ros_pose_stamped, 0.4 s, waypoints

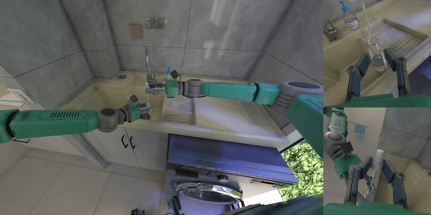R 560 -68 1143, 22 98 0, 98 -22 0, 23. L 558 -55 1030, 55 -76 -34, -81 -58 0, 31. Base. Camera 126 -22 1420, 71 -18 -68, -25 -97 0
right_pose: {position: {x: 0.5597, y: -0.0678, z: 1.1427}, orientation: {x: -0.551, y: -0.441, z: -0.551, w: 0.444}}
right_gripper: {position: 0.0227}
left_pose: {position: {x: 0.5581, y: -0.0552, z: 1.0302}, orientation: {x: 0.730, y: -0.374, z: 0.509, w: 0.262}}
left_gripper: {position: 0.0306}
base: {forward: 0.0000, left: 0.0000, turn_left: 0.000}

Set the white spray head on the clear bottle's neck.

right_pose: {position: {x: 0.5596, y: -0.0652, z: 1.0959}, orientation: {x: -0.551, y: -0.441, z: -0.552, w: 0.445}}
right_gripper: {position: 0.0000}
left_pose: {position: {x: 0.5582, y: -0.0553, z: 1.0302}, orientation: {x: 0.730, y: -0.374, z: 0.509, w: 0.262}}
left_gripper: {position: 0.0000}
base: {forward: 0.0001, left: 0.0001, turn_left: 0.000}
